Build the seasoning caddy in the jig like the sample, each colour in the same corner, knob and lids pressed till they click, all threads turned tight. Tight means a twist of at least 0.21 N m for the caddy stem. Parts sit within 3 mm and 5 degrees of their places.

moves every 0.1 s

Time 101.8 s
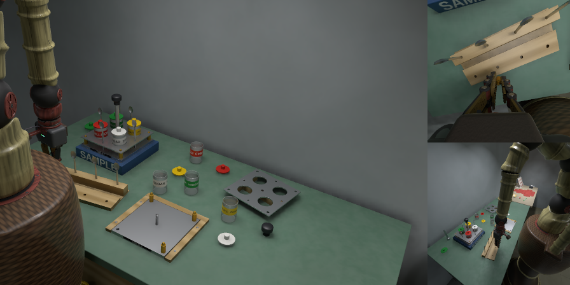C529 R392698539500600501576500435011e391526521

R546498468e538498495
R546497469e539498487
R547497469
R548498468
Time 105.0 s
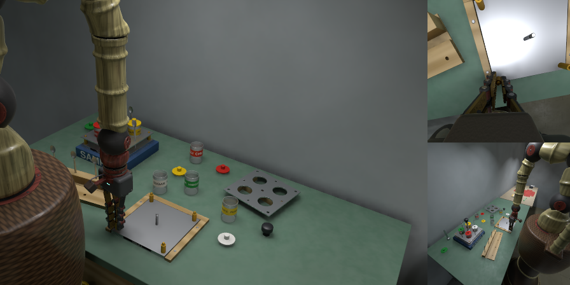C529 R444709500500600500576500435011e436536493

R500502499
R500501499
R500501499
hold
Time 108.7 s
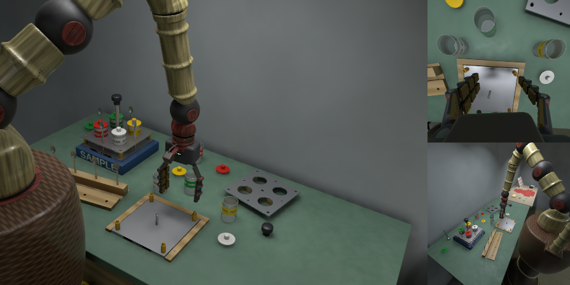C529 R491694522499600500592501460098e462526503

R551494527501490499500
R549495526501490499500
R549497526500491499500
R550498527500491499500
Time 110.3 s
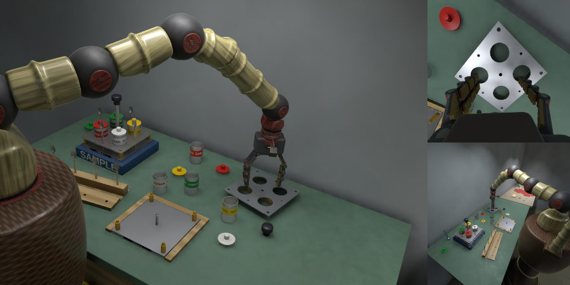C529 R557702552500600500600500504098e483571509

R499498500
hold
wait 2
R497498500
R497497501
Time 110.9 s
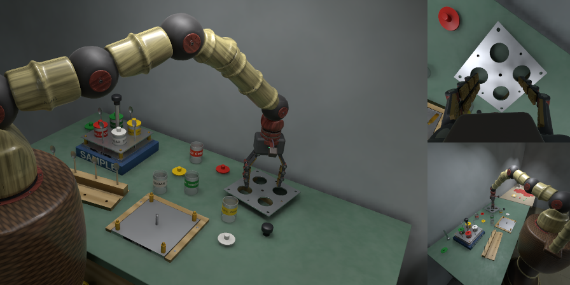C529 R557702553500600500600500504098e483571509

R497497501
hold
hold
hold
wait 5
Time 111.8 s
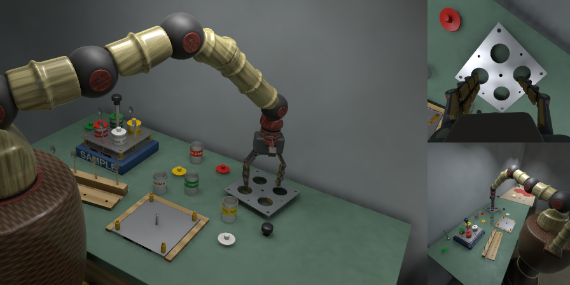C529 R556702553500600500600500504098e482570509

R498503500
R498509501
R498512501
R499509501
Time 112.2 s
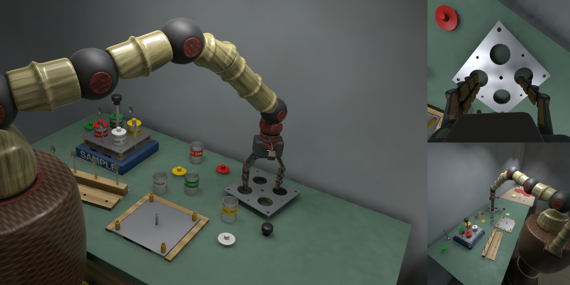C529 R556706553500600500600500504098e483573510

R498508500
R498508500500500500500
R498506500
R498505499500500500472
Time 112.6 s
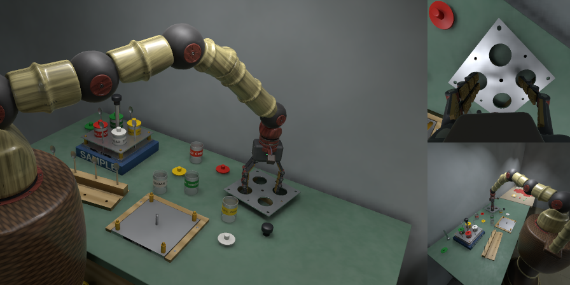C529 R556710554500600500600500504098e483577510

R498504499
R498503499
hold
hold
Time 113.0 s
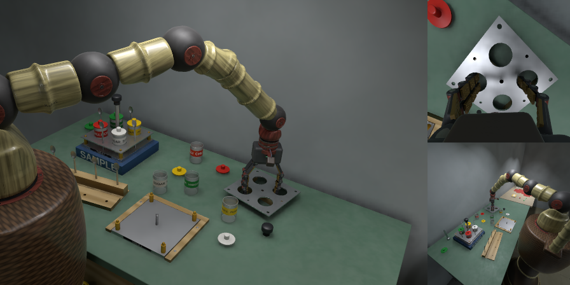C529 R556712554500600500600500504095e484578510

hold
hold
hold
hold
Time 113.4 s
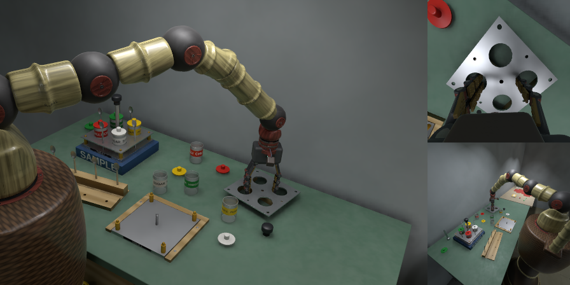C529 R556711554500600500600500504079e484578510

R498489499
R497479499
R492469496
R483466490500499500500
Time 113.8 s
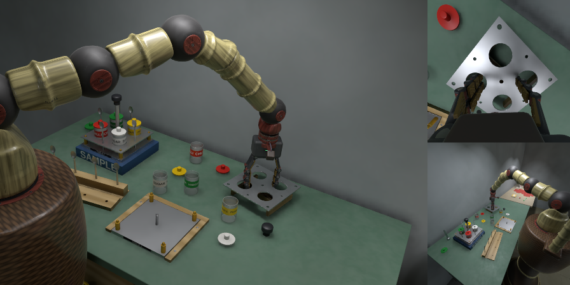C529 R554704553500600500600500504078e483572509

R473468484500498500500
R465472479499497500500
R458479475499497500500
R454485472499497501500
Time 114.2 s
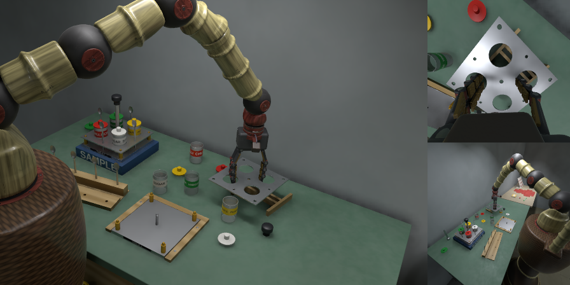C529 R539695544501600500600499508078e477551507

R451491470500497501500
R451493470500497501500
R450495469499497501500
R450495469499497501500
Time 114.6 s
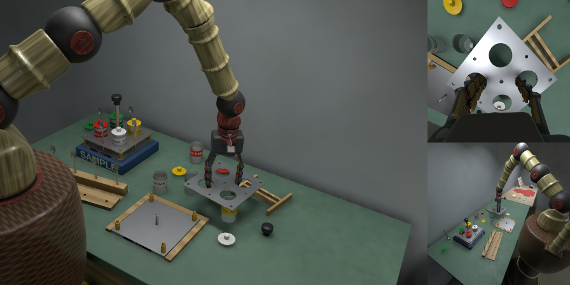C529 R519693533501600500599499512078e470536503

R450497470499497501500
R450498470500497501500
R450500470499496501500
R450500469499496501500
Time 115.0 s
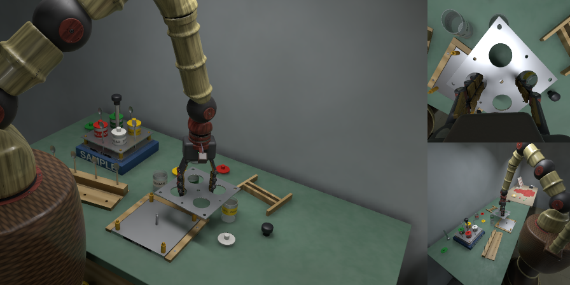C529 R498693522501600500598499517078e464528501

R451500470499497501500
R451502470500497501500
R455507472500497501500
R461512476500497501500
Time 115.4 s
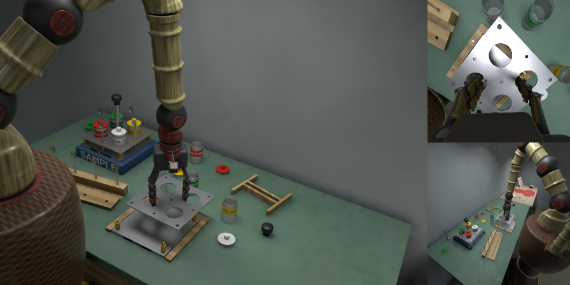C529 R478696511500600500598500521078e461524500

R471514482500497501500
R479513487
R488510492500499500500
R493507495500499500500
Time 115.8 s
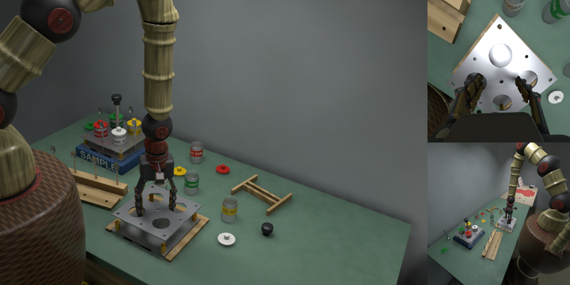C529 R471701508500600500597500524078e462528502

R496503497
hold
Re495501495
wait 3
R499499498
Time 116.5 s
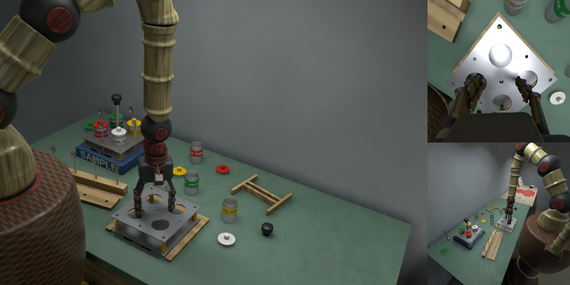C529 R470702507500600499597501524078e462529502

hold
R499499498
hold
hold
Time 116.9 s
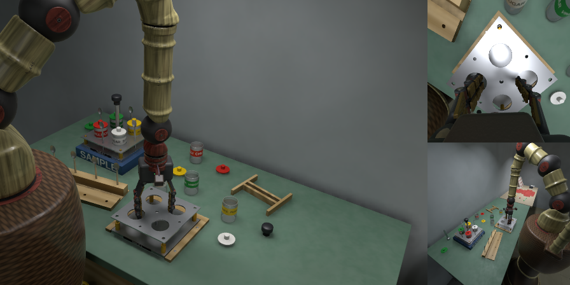C529 R471702507500600499597501524078e462529502

hold
Re492503494
Re492504494
Re492503494
Re492503494
Re492503494
Re491503493
R498499499501500500500
R498500499
R498501499
R499502499
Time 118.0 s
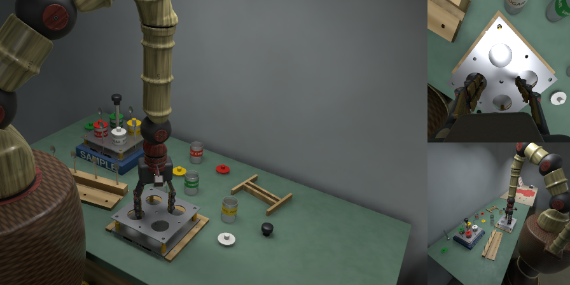C529 R470703507500600500597500524078e461530501

R499503499
R499503499
R499503499
R499503499
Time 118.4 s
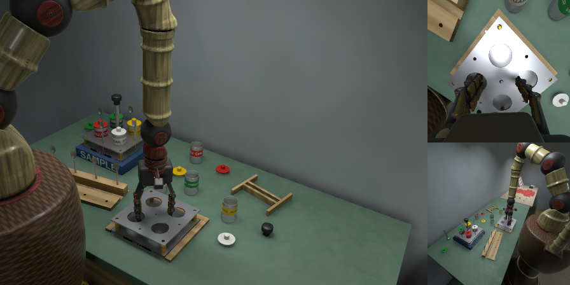C529 R470705507500600500597501524078e461532501

R498503499501500500500
R499502499
R499502499
R499502499
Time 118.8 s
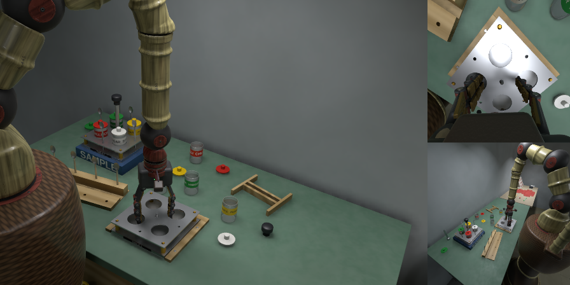C529 R470707507500600500597500525078e459534500

hold
hold
hold
R499500499500500500517
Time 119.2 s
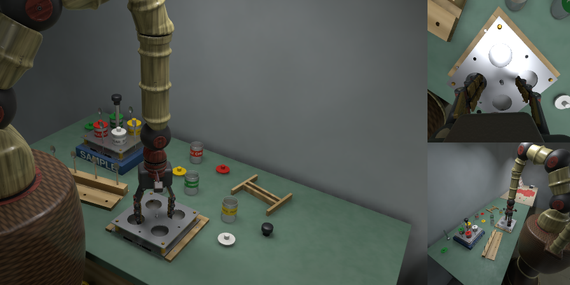C529 R470707507500600500597500524078e459535499

hold
hold
hold
hold
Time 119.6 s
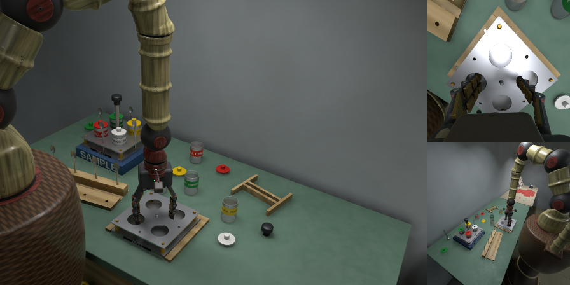C529 R470708507500600500597500524092e459535500

hold
hold
R499493499
R499485499
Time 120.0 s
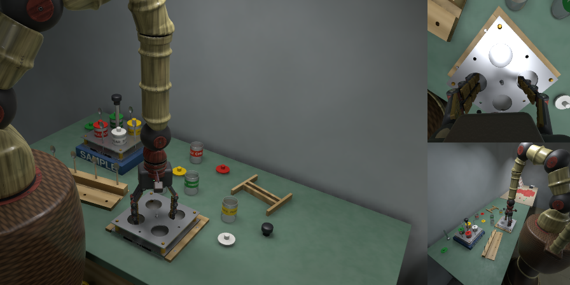C529 R470707507500600500597500524095e459534499

R499477505
R498475513500500500477
R498475524
R497477533
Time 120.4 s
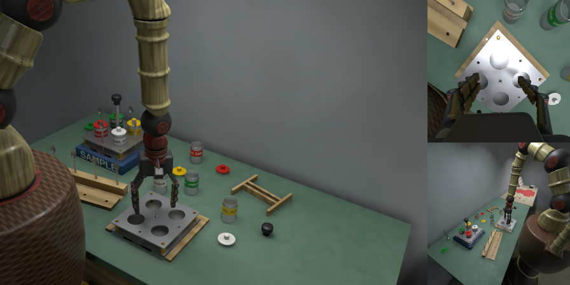C529 R470698512500600500597500524095e455526501

R497480542
R497484547
R497487550
R497487551
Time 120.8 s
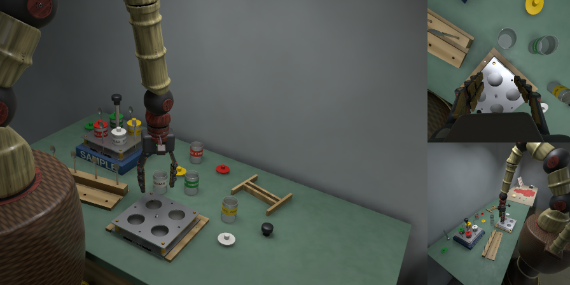C529 R470691531500600499597500524074e446523508

R497491547
R498496542
R498502533
R499505524
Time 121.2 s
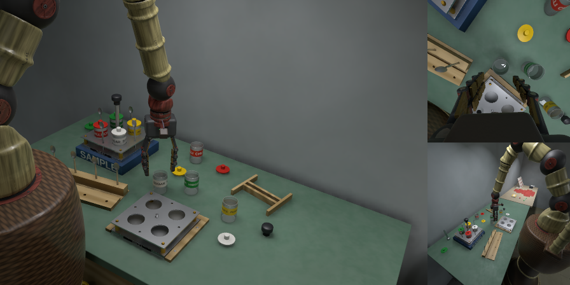C529 R470690549500600499597500524072e442525516

R499505515
R500504508
R500502503
hold
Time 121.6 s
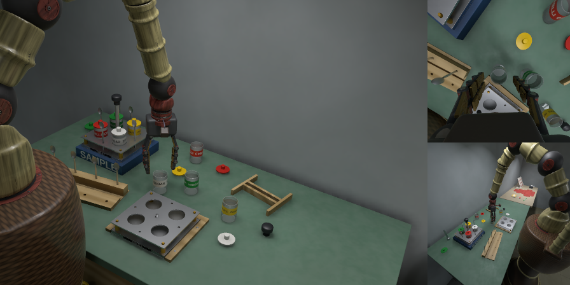C529 R470692553500600500597500524072e442528519

hold
hold
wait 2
R501498499
R502498499
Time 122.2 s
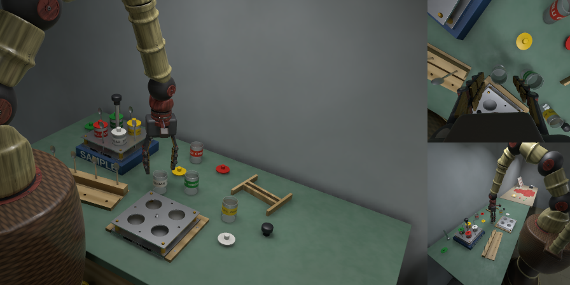C529 R470692553500600500597500524072e442528519

hold
hold
hold
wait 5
R500506498
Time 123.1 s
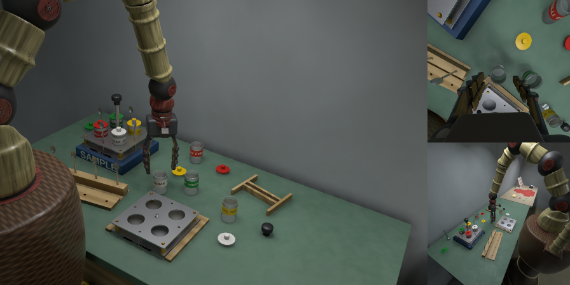C529 R471692553500600500597500524072e443528519

R500514498
R499518498
R500516499
R499513498
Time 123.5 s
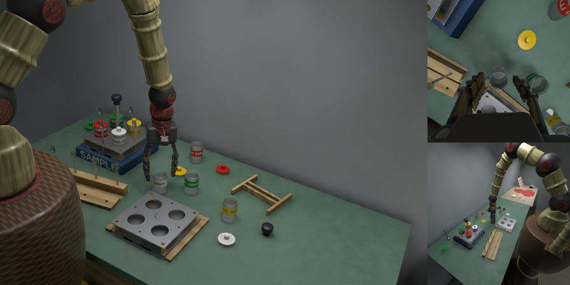C529 R471700553500600500597500524072e445533522

R500509498500500499472
R500505498
R500503498
R500501499
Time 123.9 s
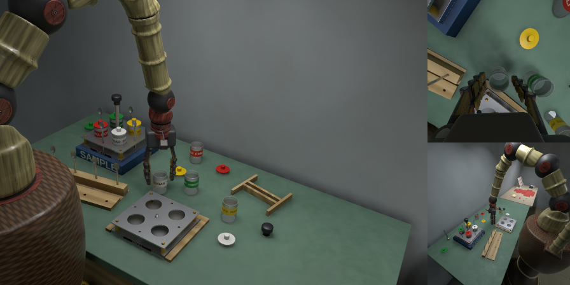C529 R471702553500600499597500524066e445536523

hold
hold
hold
hold
hold
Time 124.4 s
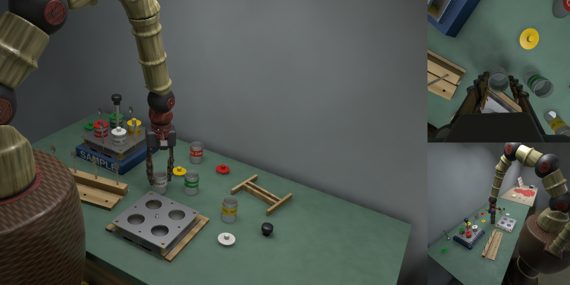C529 R471703553500600500597500524047e445536523

R500488499
R501479497
R502471491
R502471480500500501500
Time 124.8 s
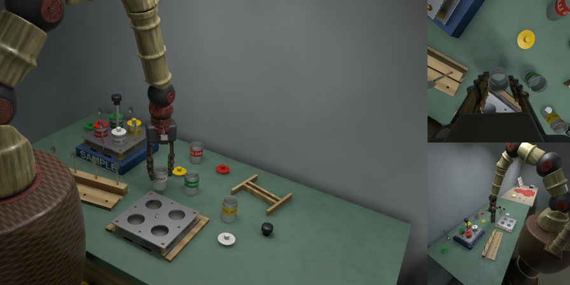C529 R471696552501600500597499524047e444531520

R504471470
R505476460
R507483452
R508489447
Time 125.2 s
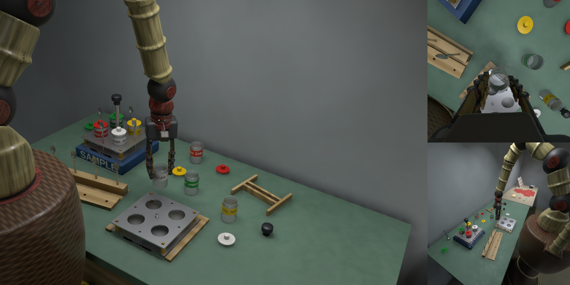C529 R472687537500600501597500524047e444521508

R508492445
R507494444
R507495444
R508496445
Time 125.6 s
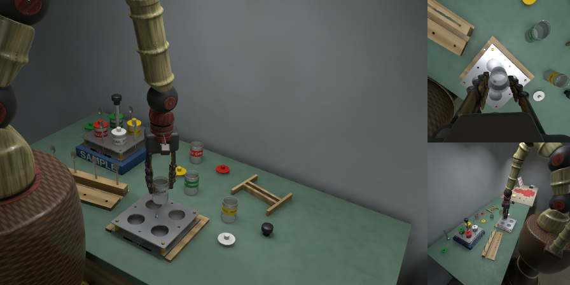C529 R474684515500600501597500524047e447516495

R507501449
R506506455
R504509465
R503509475
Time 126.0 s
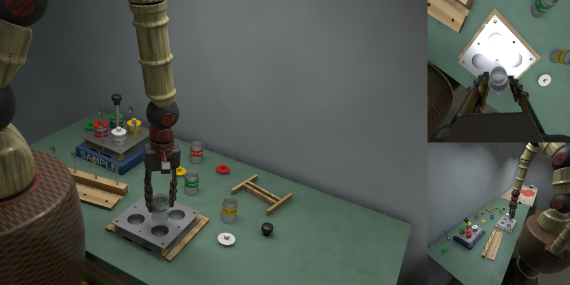C529 R475686497499600501597500524047e453516485

R502507485
R500506492
R499503496
hold
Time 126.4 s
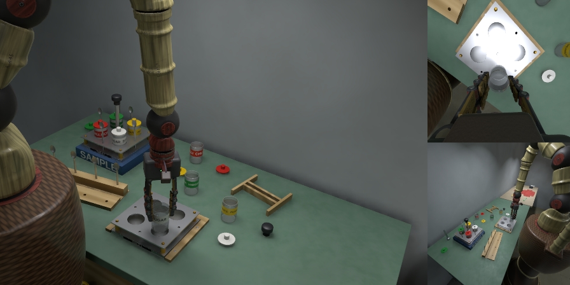C529 R476689492500600500597500524047e456518483

hold
hold
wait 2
R498498501
hold
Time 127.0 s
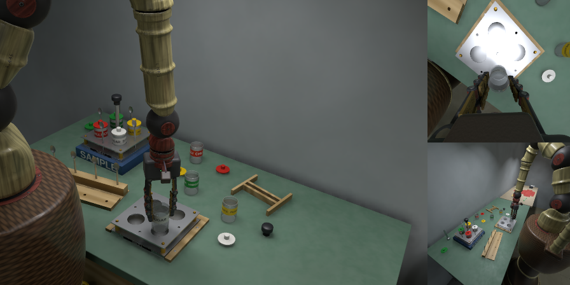C529 R476689493500600500597500524047e456518483

hold
hold
R499499499
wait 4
R499502499
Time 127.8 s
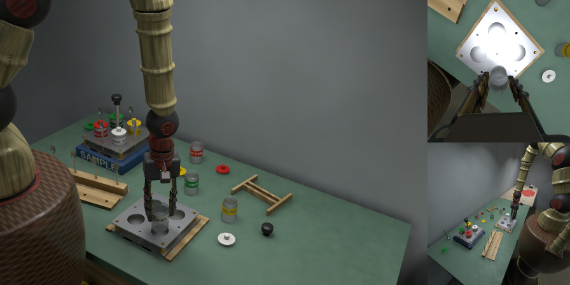C529 R476689493500600500597500524047e455518483

R499505499
R499507499
R499507500
R499510500
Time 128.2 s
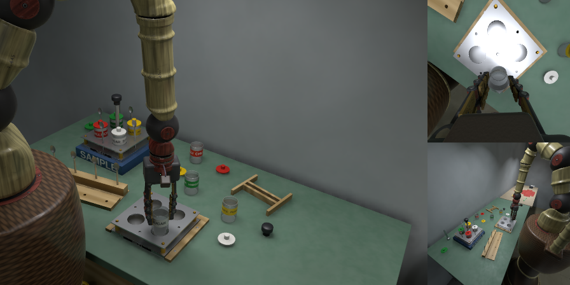C529 R476693492500600500597500524047e458521484

R499512499
R499512499
R499511499
R498509499
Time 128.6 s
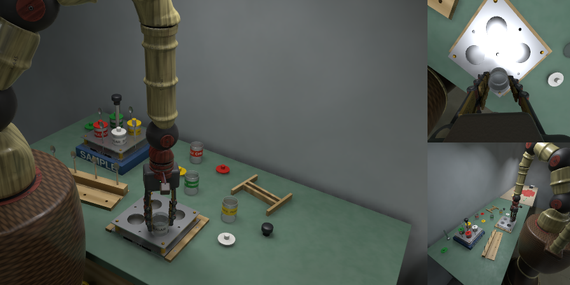C529 R476699492499600500597501524047e461526486

R499506500
R499503500
R499500500
hold
hold
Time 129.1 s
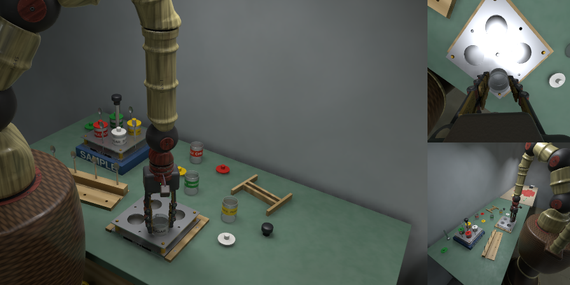C529 R476700492500600500597500524047e462527486

R499500500500500500512
hold
hold
hold
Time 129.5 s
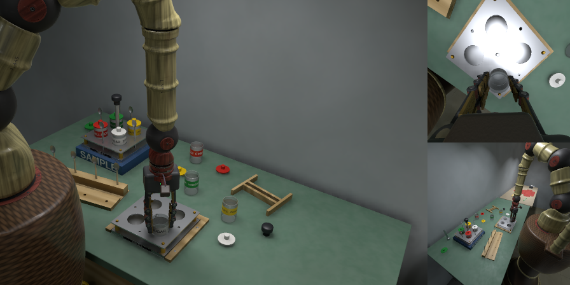C529 R476700492500600500597500524047e462527487

hold
hold
hold
hold
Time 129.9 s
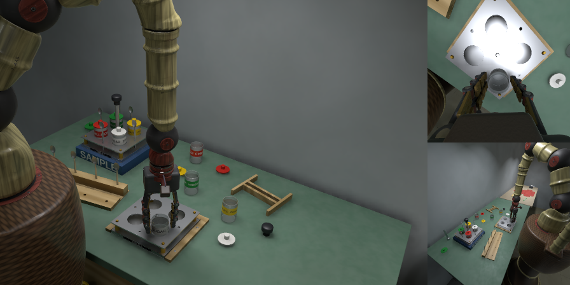C529 R476700493500600500597500524059e462528487

R498493499
R499484499
R501476504500500499513
R503474512
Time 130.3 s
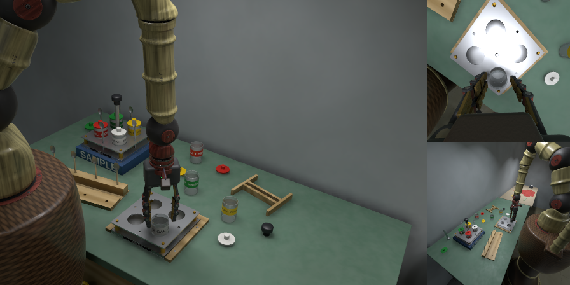C529 R476694494501600500597500524059e459523485

R504476522
R508480532
R511485541
R512491546
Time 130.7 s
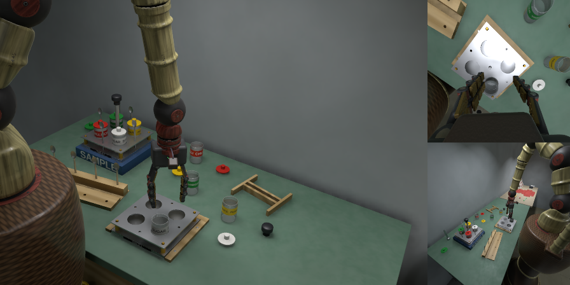C529 R481687507501600499597500524072e453518490

R513494549
R512496548
R513495548
R513495548
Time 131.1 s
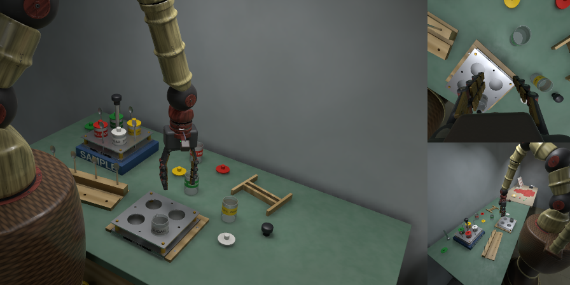C529 R487686527500600499597500524072e451521499

R513495549
R513496549
R512500545
R511506539
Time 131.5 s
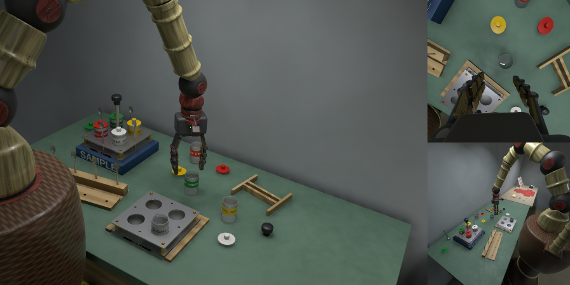C529 R494685546500600499597500524072e451526509

R508512529
R506513520
R504511512502500500500
R502509505
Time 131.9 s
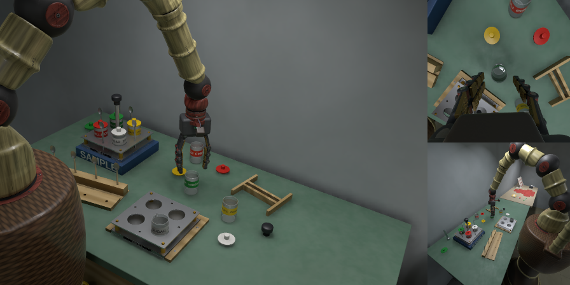C529 R497690554500600499597500524072e454534514

R500506501
hold
hold
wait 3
R501498498
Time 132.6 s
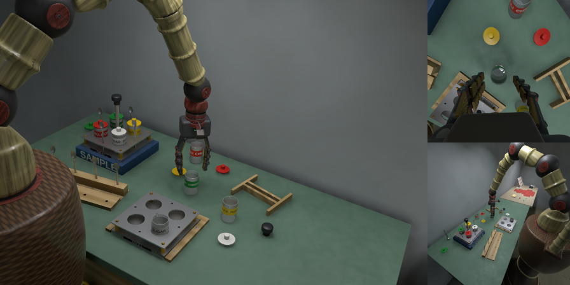C529 R497692555500600500597500524072e454535515

hold
hold
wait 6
R499506499
R499514499
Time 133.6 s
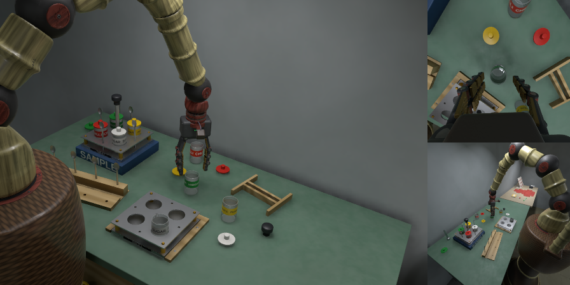C529 R497693555500600500597500524072e455536515

R499519499
R500517500
R500513499
R499509498500500500472
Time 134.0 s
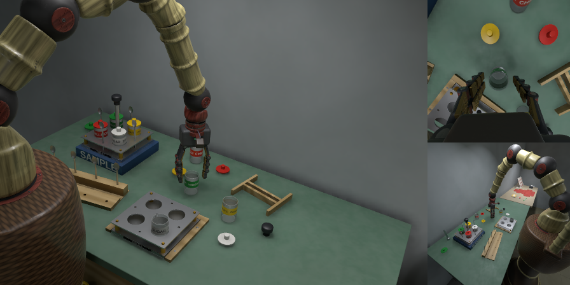C529 R497701555500600500597500524072e457541517

R499505499
R499503499
hold
hold
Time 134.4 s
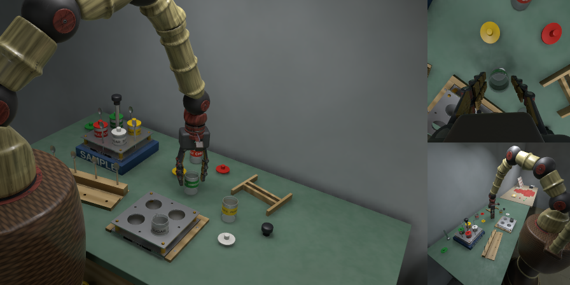C529 R497703555500600500597500524060e458543518

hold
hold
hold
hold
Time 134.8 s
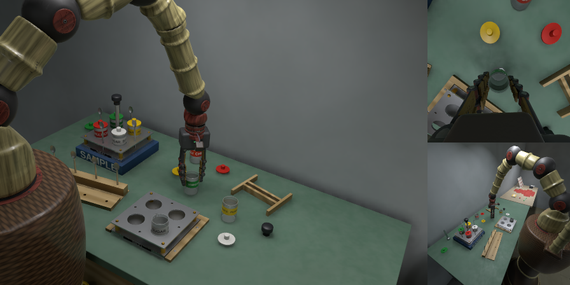C529 R497703555500600500597500524047e458543518

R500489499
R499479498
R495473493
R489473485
